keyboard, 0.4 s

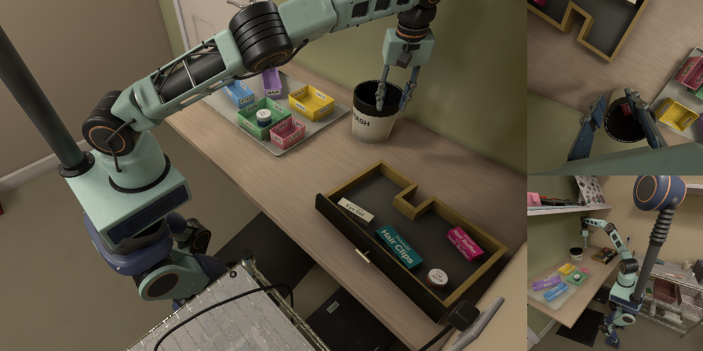R 300 520 724, 1 100 5, -99 0 13, 45. Base. Camera 712, -5 73 68, 100 7 0

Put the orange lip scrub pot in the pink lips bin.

> d6 f18 s90 k7 q8 z3
